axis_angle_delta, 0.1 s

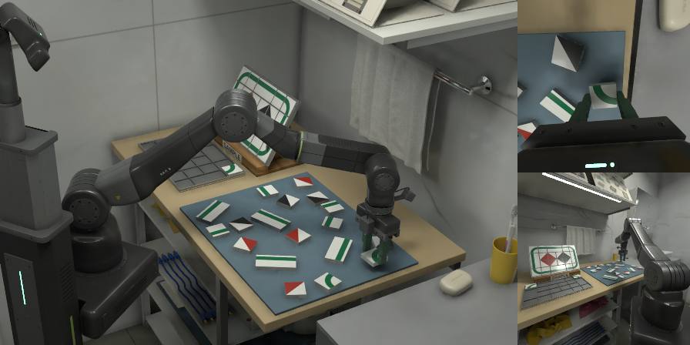R 288 -677 47, 0 0 -100, -53 -85 0, 47. Base. Camera -1330 -1089 1215, 79 36 -50, 42 -91 2

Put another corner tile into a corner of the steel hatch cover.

position: 1.6 4.2 1.2; rotation: 0.48 0.53 0.70 0.1; gripper: 3.7
base: 0.0 0.0 0.0
